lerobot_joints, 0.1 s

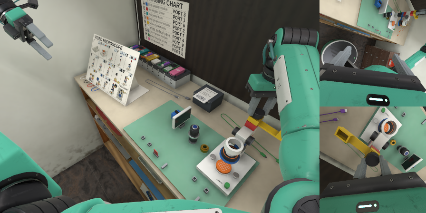R joints 125 60 -115 76 -75 101 163, 608 -525 271, -2 0 -100, -50 87 1, 33. L joints 104 57 -57 122 -55 80 -110, 405 145 406, 13 -64 -76, -17 -77 62, 110. Torso joints 586. Camera 132 -470 651, 62 40 -68, 52 -85 -3
{"right_j1.pos": 125.2, "right_j2.pos": 60.4, "right_j3.pos": -115.0, "right_j4.pos": 76.1, "right_j5.pos": -75.1, "right_j6.pos": 100.8, "right_j7.pos": 163.3, "right_grip.pos": 30, "left_j1.pos": 104.2, "left_j2.pos": 57.4, "left_j3.pos": -57.1, "left_j4.pos": 122.5, "left_j5.pos": -54.6, "left_j6.pos": 80.4, "left_j7.pos": -109.8, "left_grip.pos": 100, "t1.pos": 586.1}

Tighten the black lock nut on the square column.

{"right_j1.pos": 124.2, "right_j2.pos": 60.9, "right_j3.pos": -113.0, "right_j4.pos": 77.3, "right_j5.pos": -77.1, "right_j6.pos": 101.2, "right_j7.pos": 141.8, "right_grip.pos": 39, "left_j1.pos": 104.2, "left_j2.pos": 57.4, "left_j3.pos": -57.1, "left_j4.pos": 122.5, "left_j5.pos": -54.6, "left_j6.pos": 80.4, "left_j7.pos": -109.8, "left_grip.pos": 100, "t1.pos": 586.1}
